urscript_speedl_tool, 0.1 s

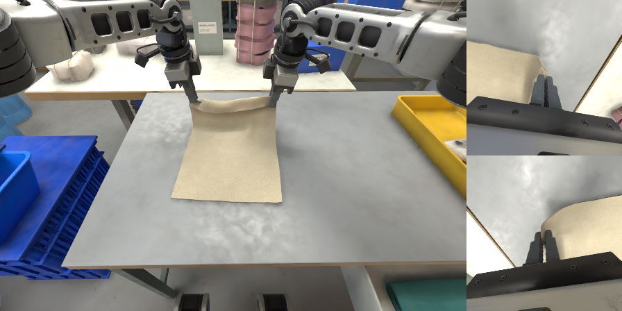R 109 322 485, -11 98 14, -5 14 -99, 7. L -115 320 502, 12 98 13, 4 -13 99, 4. Base. Head 0 49. Camera 1161, 0 75 66, 100 0 0

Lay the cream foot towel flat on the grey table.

speedl(in_tool([0.013, 0.083, 0.004, 0.33, -0.01, 0.02]), a=5) # right
rq_move(238) # right
speedl(in_tool([-0.003, -0.087, 0.002, -0.36, -0.02, 0.10]), a=5) # left
rq_move(254) # left
set_base([0.000, 0.000, 0.00])
set_head([0.00, 0.00])
